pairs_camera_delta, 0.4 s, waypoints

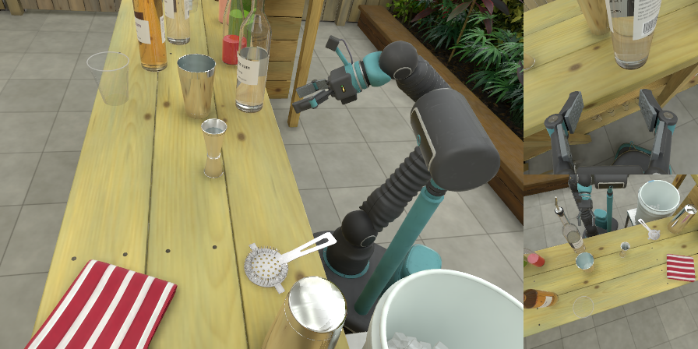R 90 -180 885, -87 28 40, 18 -59 79, 72. Camera 1499, 10 -71 -69

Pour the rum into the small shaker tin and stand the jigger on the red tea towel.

position x=-60 y=+28 z=-87 rotation rx=+1.6 ry=-15.1 rz=-7.5
